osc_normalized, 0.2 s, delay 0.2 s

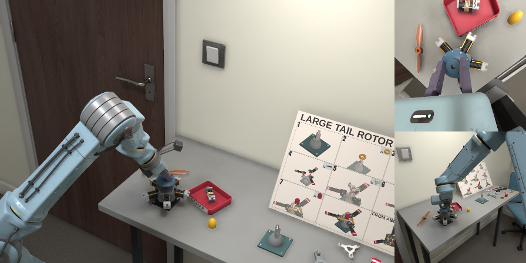R 584 -136 112, 47 -31 -83, -55 -83 0, 28. Camera -462 -842 1092, 73 42 -54, 51 -86 2

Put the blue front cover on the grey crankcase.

[0.001, -0.001, -0.076, 0.000, 0.000, 0.000, 1.00]
